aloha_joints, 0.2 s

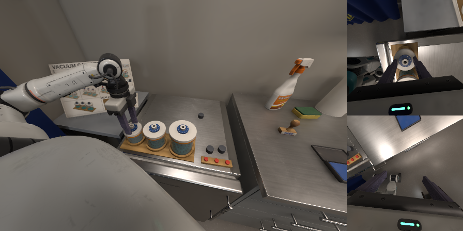R joints -22 132 34 107 -51 84 -138, 400 -300 245, 0 0 -100, -11 -99 0, 128. L joints 129 102 -117 130 -89 103 -29, 282 422 100, 0 0 -100, 85 52 0, 57. Torso joints 354. Base. Head 40 42. Camera 134 54 479, 57 48 -67, 64 -76 0
[2.243, 1.786, -2.045, 2.262, -1.555, 1.800, -0.512, 0.44, -0.385, 2.309, 0.602, 1.865, -0.897, 1.461, -2.411, 1.00, 0.354, 0.000, 0.000, 0.000, 0.701, 0.733]

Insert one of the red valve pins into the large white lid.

[2.265, 1.742, -1.985, 2.253, -1.484, 1.851, -0.476, 0.44, -0.386, 2.309, 0.601, 1.865, -0.897, 1.461, -2.411, 1.00, 0.354, 0.000, 0.000, 0.000, 0.699, 0.733]
